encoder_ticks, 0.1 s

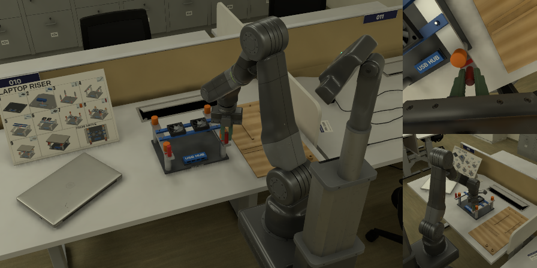R joints -18 28 105 0 47 -136, 452 56 132, 0 0 -100, -44 -90 0, 15. Torso joints 454. Base. Camera -843 581 1213, 75 -25 -61, -33 -94 -2
1848,2369,3237,2049,2586,497,15,454,0,0,2048

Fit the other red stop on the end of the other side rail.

1848,2370,3235,2049,2588,497,27,454,0,0,2048
